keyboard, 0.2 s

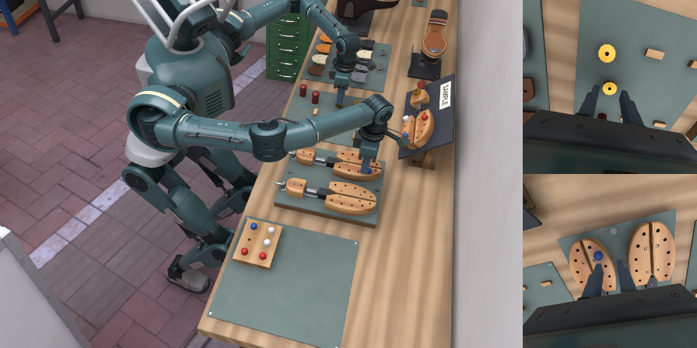R 291 970 910, 1 100 0, -29 0 -96, 26. L 269 1016 1281, 0 100 0, -28 0 -96, 37. Base. Camera 1058, 0 74 67, 100 1 0

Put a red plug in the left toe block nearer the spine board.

R> a38 r8 s34
